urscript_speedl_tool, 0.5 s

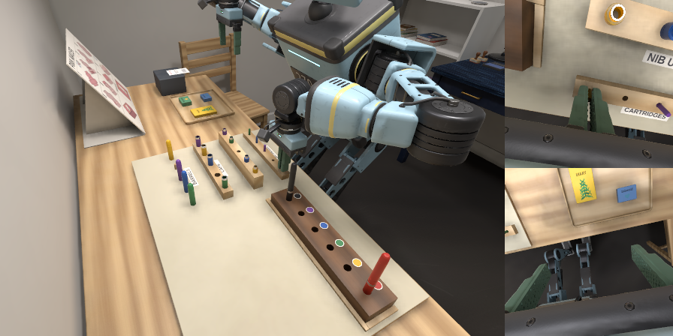R -73 289 1034, 0 100 0, -47 0 88, 110. L 97 489 616, -1 100 0, -46 -1 89, 5. Base. Camera 534, 1 63 78, 100 -2 0

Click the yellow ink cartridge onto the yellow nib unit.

speedl(in_tool([0.000, 0.000, 0.000, 0.00, 0.00, 0.00]), a=5) # right
rq_move(0) # right
speedl(in_tool([0.012, 0.000, -0.106, 0.00, 0.00, 0.00]), a=5) # left
rq_move(255) # left
set_base([0.000, 0.000, 0.000])
